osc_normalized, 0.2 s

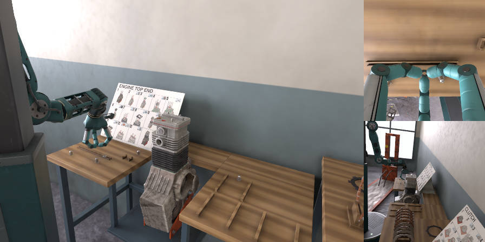R 393 -213 41, 0 0 -100, -99 -17 0, 10, tips 0 -14 136, 12 7 136, -11 6 137. Base. Camera -592 -230 485, 89 -33 -32, -34 -94 4

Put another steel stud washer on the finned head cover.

[-0.004, 0.002, 0.043, 0.000, 0.000, 0.000, 0.90, 0.000, 0.000, 0.000, 0.000, 0.000, 0.000, 0.000, 0.000, 0.000, 0.000, 0.000, 0.000]
